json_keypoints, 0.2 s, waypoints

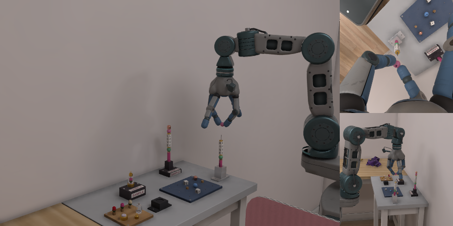R 533 58 211, 0 0 -100, 100 -6 0, 11, tips 0 -14 157, 115 0 145, 0 15 157, -116 0 145. Camera -74 1249 521, 56 -80 -21, -82 -57 1
{"arm": {"points": [532.5, 57.1, 331.2, 517.3, 58.4, 211.3, 547.8, 56.6, 211.2], "thumb": [0.0, -14.2, 157.3], "index": [115.5, 0.0, 144.9], "middle": [0.0, 15.3, 157.0], "ring": [-115.5, 0.0, 144.9]}}

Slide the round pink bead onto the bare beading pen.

{"arm": {"points": [533.5, 57.4, 329.0, 520.1, 58.4, 209.0, 546.5, 56.8, 209.0], "thumb": [0.0, -12.9, 156.7], "index": [115.6, 0.0, 144.8], "middle": [0.0, 12.7, 155.7], "ring": [-115.6, 0.0, 144.8]}}
